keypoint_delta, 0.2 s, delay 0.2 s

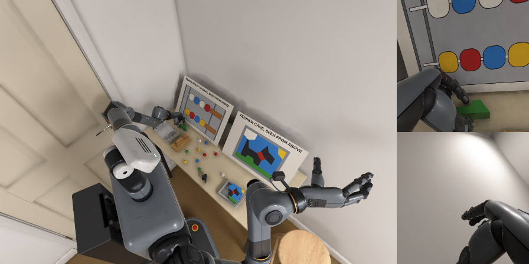R 324 576 265, 64 13 76, 76 -23 -60, 96, tips 17 -13 122, 29 106 123, 6 107 125, -18 107 121. L -226 1214 936, 29 92 -27, -39 -14 -91, 12, tips 17 -27 123, 25 -66 125, 6 -44 75, -13 -40 67. Base. Camera 1249, -7 81 58, 100 9 0

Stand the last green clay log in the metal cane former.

R500500500 L500500500503501508496498492t500495500i500507500m500500501r500500500
